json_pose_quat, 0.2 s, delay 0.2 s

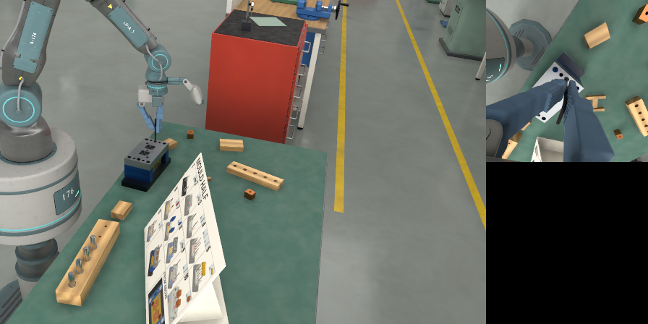R 374 219 147, -1 -1 -100, 91 41 -1, 4. Base. Camera 906 -1093 924, -14 83 -53, 97 23 11
{"arm": {"position": [0.374, 0.219, 0.147], "rotation": [0.000, -0.543, -0.840, 0.007], "gripper": 0.004}, "base": [0.000, 0.000, 0.000]}

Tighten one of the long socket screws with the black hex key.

{"arm": {"position": [0.374, 0.219, 0.146], "rotation": [-0.003, -0.665, -0.747, 0.001], "gripper": 0.000}}
